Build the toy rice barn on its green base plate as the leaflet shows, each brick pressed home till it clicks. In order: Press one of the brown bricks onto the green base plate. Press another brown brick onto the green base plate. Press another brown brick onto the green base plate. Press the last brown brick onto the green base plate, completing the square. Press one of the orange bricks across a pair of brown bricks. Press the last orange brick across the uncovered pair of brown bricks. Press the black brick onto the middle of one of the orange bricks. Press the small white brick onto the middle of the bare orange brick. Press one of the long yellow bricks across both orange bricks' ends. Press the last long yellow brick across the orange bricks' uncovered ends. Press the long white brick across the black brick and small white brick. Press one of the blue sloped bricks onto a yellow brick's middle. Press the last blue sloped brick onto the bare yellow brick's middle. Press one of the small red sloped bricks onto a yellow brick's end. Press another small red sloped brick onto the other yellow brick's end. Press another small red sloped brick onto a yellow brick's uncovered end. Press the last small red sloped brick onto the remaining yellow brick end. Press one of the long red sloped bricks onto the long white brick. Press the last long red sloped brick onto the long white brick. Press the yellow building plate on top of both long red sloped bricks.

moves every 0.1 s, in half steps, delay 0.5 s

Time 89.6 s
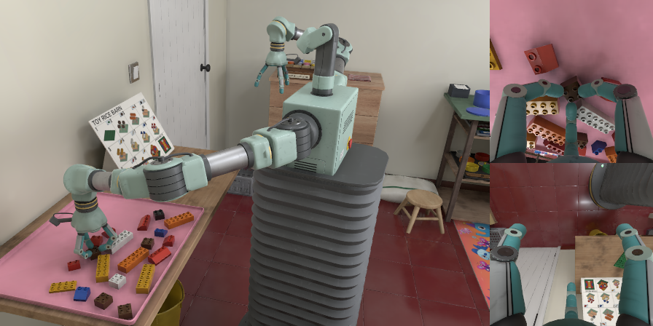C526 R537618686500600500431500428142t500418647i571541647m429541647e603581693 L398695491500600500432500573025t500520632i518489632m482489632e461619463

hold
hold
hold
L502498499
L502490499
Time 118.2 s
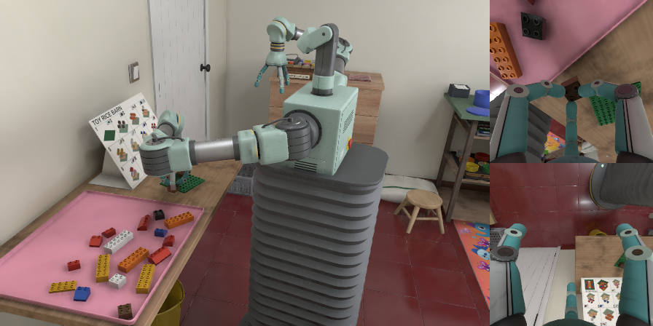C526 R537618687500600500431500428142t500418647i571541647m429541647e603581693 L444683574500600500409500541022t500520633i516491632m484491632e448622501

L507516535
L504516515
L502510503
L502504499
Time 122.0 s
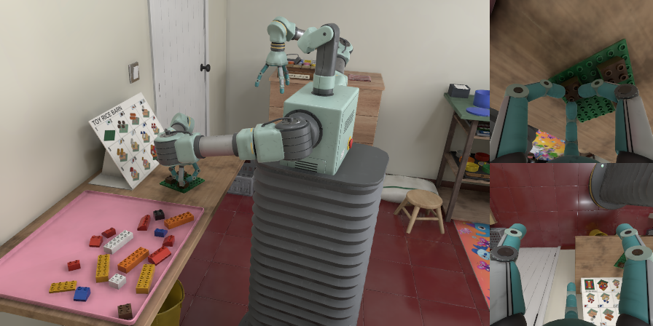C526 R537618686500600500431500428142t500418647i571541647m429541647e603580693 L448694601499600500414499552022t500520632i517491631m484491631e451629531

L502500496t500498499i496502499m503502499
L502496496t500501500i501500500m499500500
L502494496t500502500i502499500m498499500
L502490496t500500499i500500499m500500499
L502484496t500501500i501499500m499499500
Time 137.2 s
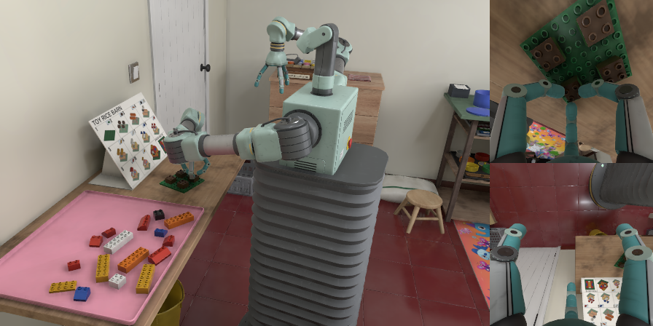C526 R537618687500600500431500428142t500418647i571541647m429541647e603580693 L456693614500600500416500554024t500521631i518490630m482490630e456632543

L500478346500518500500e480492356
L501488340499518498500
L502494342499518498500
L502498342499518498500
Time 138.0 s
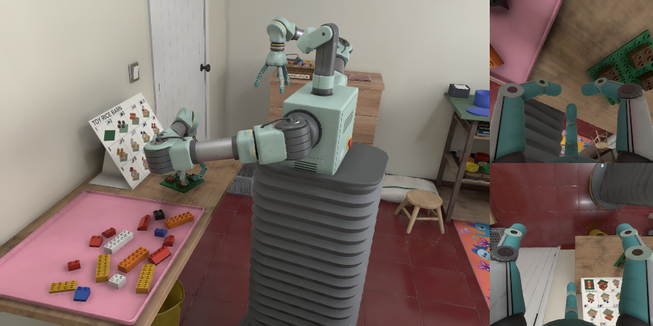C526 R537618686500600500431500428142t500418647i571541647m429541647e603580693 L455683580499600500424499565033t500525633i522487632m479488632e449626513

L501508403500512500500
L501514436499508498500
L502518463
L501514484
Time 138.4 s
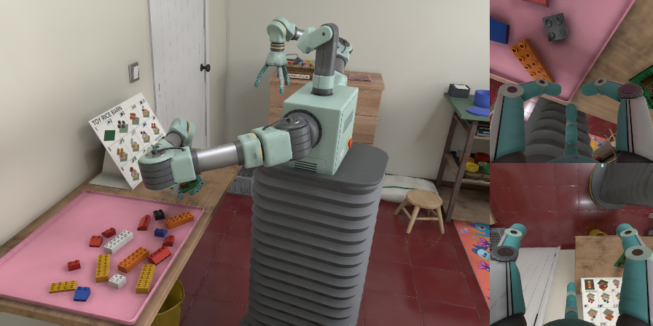C526 R537618687500600500431500428142t500418647i571541647m429541647e603581693 L454683554500600500431500573033t500525633i522487632m479488632e451624486

L501508494
hold
L502500499
hold
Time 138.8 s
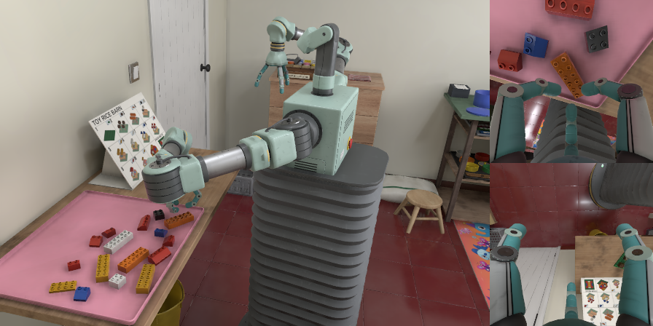C526 R537618686500600500431500428142t500418647i571541647m429541647e603580693 L454685538500600500437500577033t500525633i522487632m479488632e458623468

hold
hold
hold
L502500496
hold
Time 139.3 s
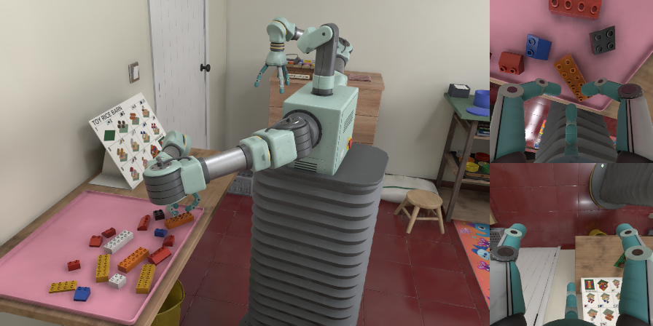C526 R537618687500600500431500428142t500418647i571541647m429541647e603580693 L454687537500600500437500577033t500525633i522487632m479488632e459623467

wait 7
L500504500
L501516502
L501528502500502500500
L501534502
L500530500
L502522499
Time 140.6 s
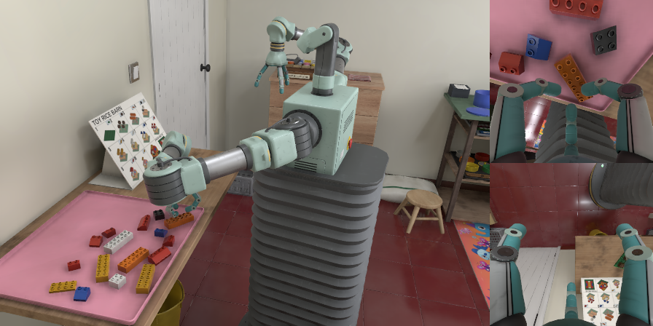C526 R537618687500600500431500428142t500418647i571541647m429541647e603580693 L454687537500600500437500577033t500525633i522487632m479488632e459624466

L502512499t500494500i496502500m504502500
hold
Li496502500
L503500498t500501499i496503500m504503500
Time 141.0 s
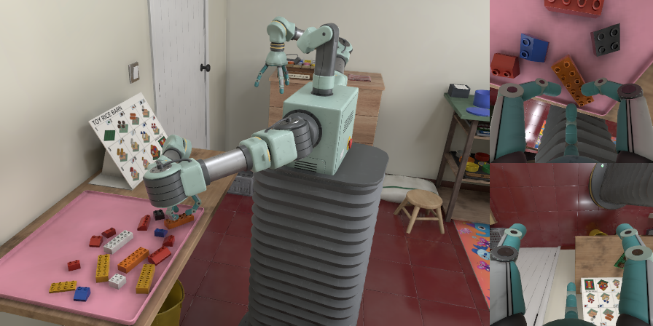C526 R537618687500600500431500428142t500418647i571541647m429541647e603580693 L454691537500600500437500578033t500525633i522487632m479488632e459626467

Li496503500
Lm503503500
Li499501500m503503500
Lt500498499i498501499m501501499
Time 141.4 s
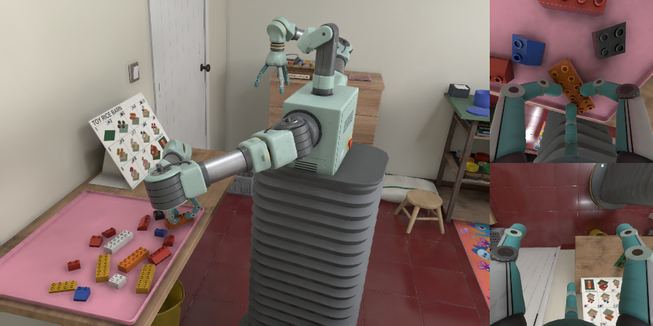C526 R537618686500600500431500428142t500418647i571541647m429541647e603580693 L454694537500600500437500578028t500522633i519488632m481488632e459627468

Lt500495498i496502497m504502497
hold
Lt500495498i495503497
Lt500495498m505503497
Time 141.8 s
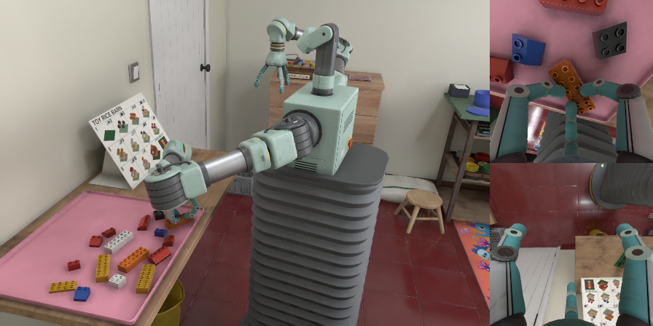C526 R537618686500600500431500428142t500418647i571541647m429541647e603580693 L454695537500600500437500578023t500523632i516491632m485491632e460627467

Li494504497
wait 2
L502496499t500494497m506504496
L502488499i493504496m507504496
L502476509i494504496m506504496
L499460526501498502500t500495497m506504497
L499452554501494502500
L497448585500488500500
L497454614500484500500
L497464631500482500500
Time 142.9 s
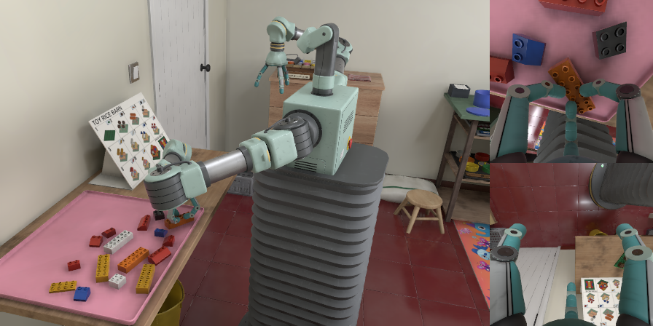C526 R537618687500600500431500428142t500418647i571541647m429541647e603580693 L454694537500600500437500578022t500522633i515491632m485491632e459627468

L496476639500480500500
L496488639500480500500
L496494639501480502500
L498496638501480502500
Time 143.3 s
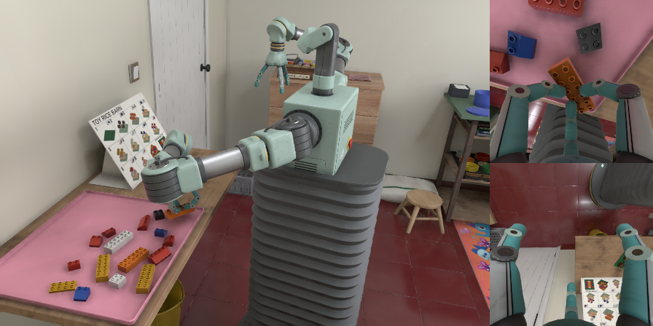C526 R537618686500600500431500428142t500418647i571541647m429541647e603580693 L454687545500600500435500576022t500522633i515491632m485491632e456625474

L496496636501480502500
L497498631500482500500
L496502616501484502500
L498506595503486500500
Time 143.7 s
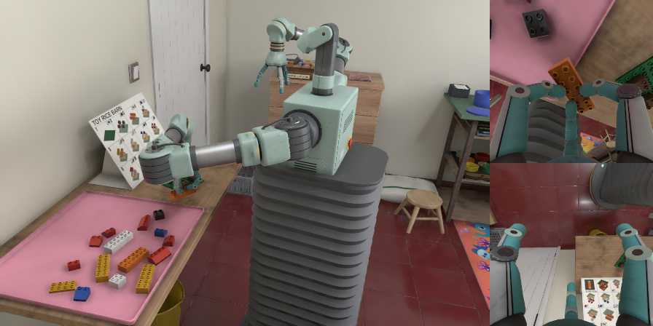C526 R537618687500600500431500428142t500418647i571541647m429541647e603580693 L453683568500600500427501568022t500522633i515491632m485491632e449625498

L498512567503490500500t500493497i493505495m507505495
L499516538t500495497i494504496m506504496
L501516517501498502500
L501510504t500495497
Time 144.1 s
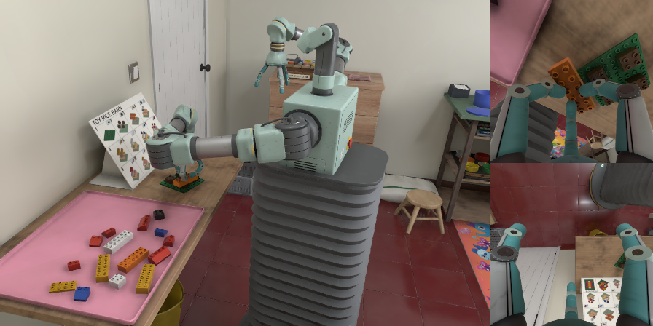C526 R537618687500600500431500428142t500418647i571541647m429541647e603580693 L453683592500600499419500559022t500522633i515491632m485491632e449625522

L502504499
hold
hold
hold
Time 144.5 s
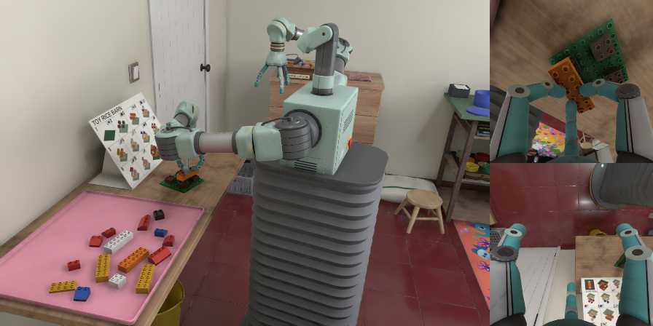C526 R537618687500600500431500428142t500418647i571541647m429541647e603580693 L452685606500600500416500554022t500522633i515491632m485491632e452626535

hold
hold
L502500499
L500502500500498500500
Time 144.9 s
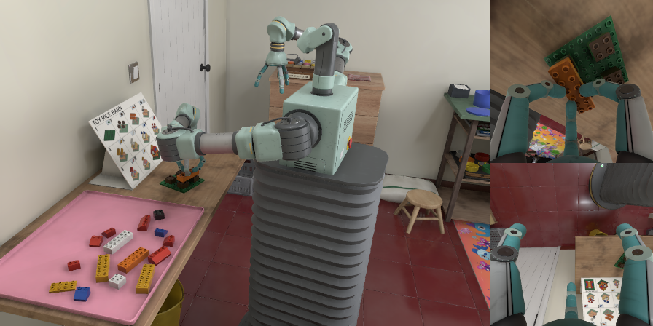C526 R537618687500600500431500428142t500418647i571541647m429541647e603580693 L452687607500600500416500554022t500522633i515491632m485491632e453627536

L500506503500496500500
L498506501
L500506500
L500506497
L502504496
hold
L502502496
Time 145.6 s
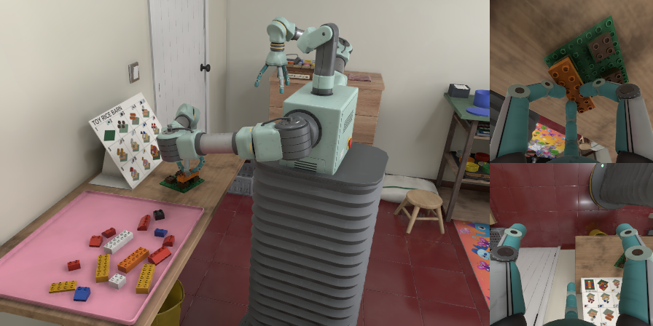C526 R537618687500600500431500428142t500418647i571541647m429541647e603580693 L452687607500600500415500553022t500522633i515491632m485491632e453628536

Lt500493497i493504496m507504496
Lt500493496i492505495m508505495
hold
hold
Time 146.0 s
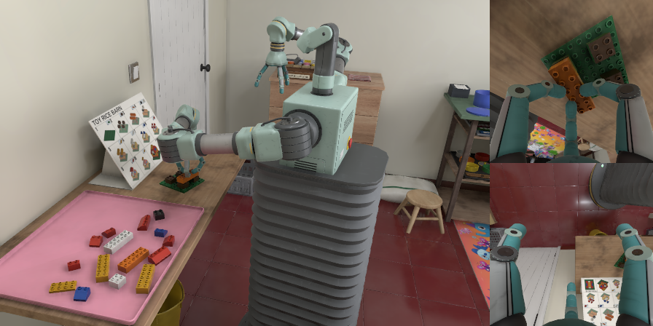C526 R537618687500600500431500428142t500418647i571541647m429541647e603580693 L452688607500600500415499552022t500523633i515491632m485491632e453628537

L502506496t500490494i488507492m511507492
L502512496t500489494m512507492
L502518496
L502526496
L502532496
L502536496
L502538496
L504540495
L504540495
hold
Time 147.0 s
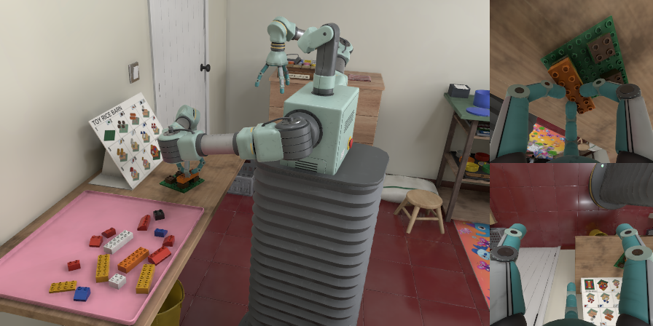C526 R537618686500600500431500428142t500418647i571541647m429541647e603580693 L452689607499600501415498552022t500522632i516491632m485491631e453629536

hold
L504516495t500491497i488507495m511508495
L504496495i489507496m510507496
L504492495t500492497i490507496
Lt500492497i490506495m509506496
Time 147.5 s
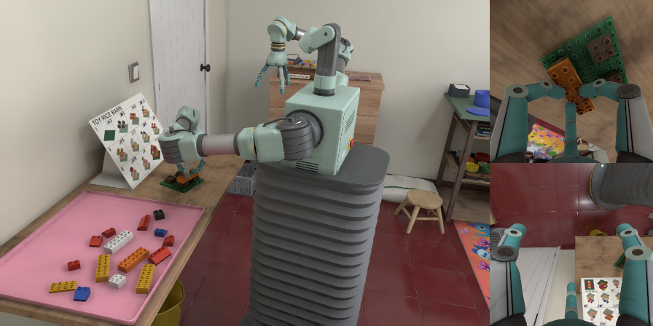C526 R537618686500600500431500428142t500418647i571541647m429541647e603580693 L452689608499600502414498552023t500522631i516490630m485490630e453629537

Lm509506495
Li491506494
Lt500494496i492505495m507505495
L502498496t500494497i493504496m506504496
L500502497t500495497i494504496
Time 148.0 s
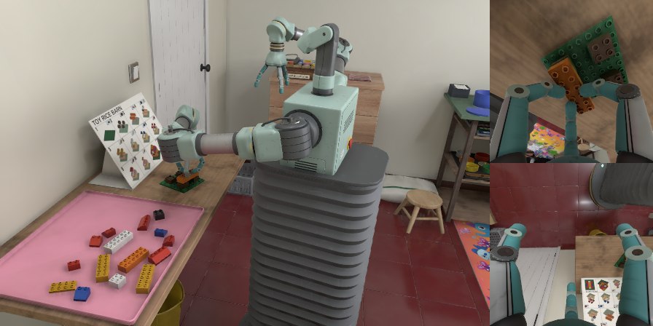C526 R536618687500600500431500428142t500418647i571541647m429541647e603580693 L452688608500600500415500552022t500522633i515491632m485490632e453628537

L500504497
hold
hold
Lt500493496i492505495m507505495
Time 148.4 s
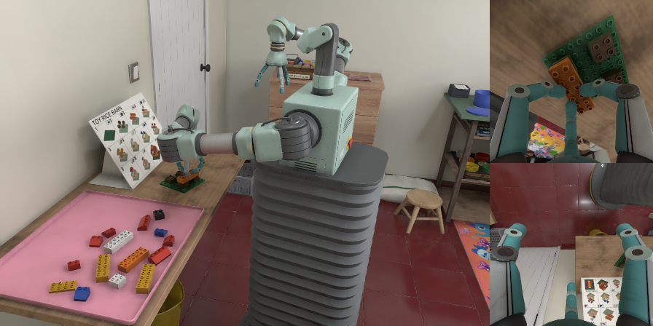C526 R537618687500600500431500428142t500418647i571541647m429541647e603580693 L452688607500600500415500552022t500522633i515491632m485491632e453628536

Lm508505495
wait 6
L502506496t500490494i488507492m511507492
L502512496m512508492
L502518496i487508491
L502526496
L502530496
L500534497
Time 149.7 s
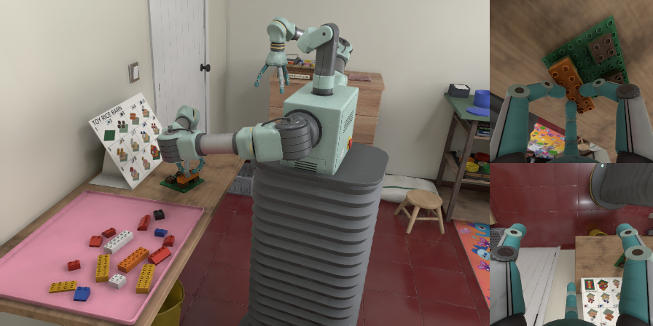C526 R537618687500600500431500428142t500418647i571541647m429541647e603580693 L452689607500600500415499552022t500522633i515491632m485491632e453628536

L500532497
L500534497
L502534496
hold
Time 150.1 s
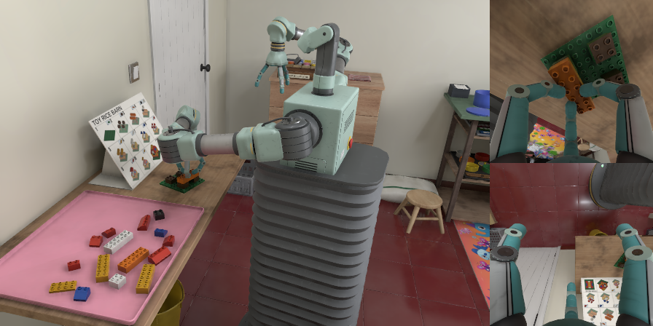C526 R537618686500600500431500428142t500418647i571541647m429541647e603580693 L452689607499600501415499552022t500522632i516491632m485491632e453629536

hold
L502520496
L502508496t500492497i490506495m509506495
L502502496t500497499i496502499m503502499
